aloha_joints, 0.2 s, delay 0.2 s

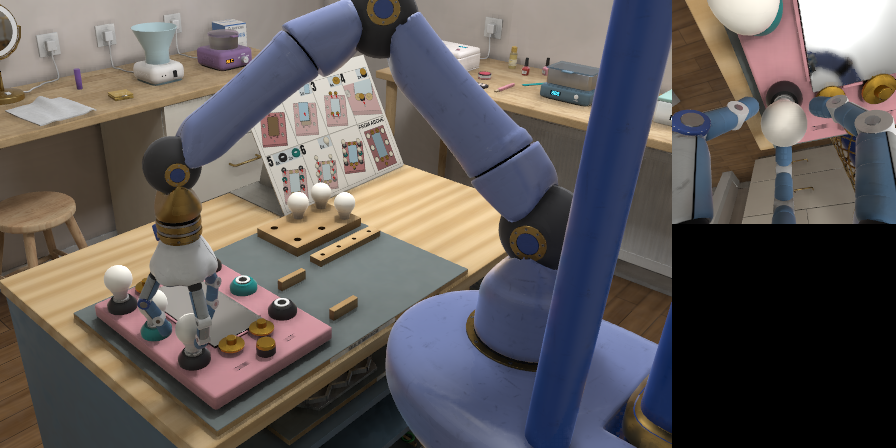R joints -8 43 45 100 -35 54 -159, 402 304 102, 0 -1 -100, -70 -72 1, 55, tips 0 -35 147, 31 17 146, -30 17 147. Torso joints 571. Base. Camera -315 753 696, 61 -64 -46, -72 -69 1
[-0.133, 0.744, 0.777, 1.738, -0.610, 0.944, -2.779, 0.38, 0.000, -0.035, 0.147, 0.031, 0.017, 0.146, -0.030, 0.017, 0.147, 0.571, 0.000, 0.000, 0.000]

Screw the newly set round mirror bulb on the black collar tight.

[-0.130, 0.743, 0.775, 1.741, -0.603, 0.937, -2.762, 0.31, 0.000, -0.028, 0.147, 0.027, 0.015, 0.146, -0.026, 0.015, 0.147, 0.571, 0.000, 0.000, 0.000]
